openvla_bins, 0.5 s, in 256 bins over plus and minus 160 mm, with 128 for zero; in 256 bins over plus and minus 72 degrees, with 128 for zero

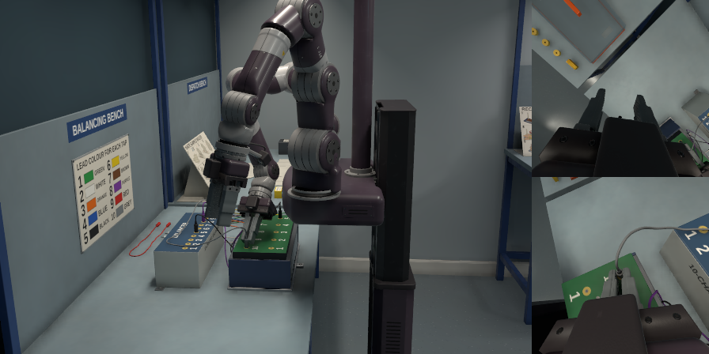R -51 175 1621, -23 86 -45, -93 -6 37, 11. L -98 80 1165, -21 97 13, -48 -21 85, 50. Base. Camera 696, -2 -97 -24

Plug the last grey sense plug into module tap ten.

129 132 129 128 128 128 69 128 128 128 128 128 128 136 128 128 128
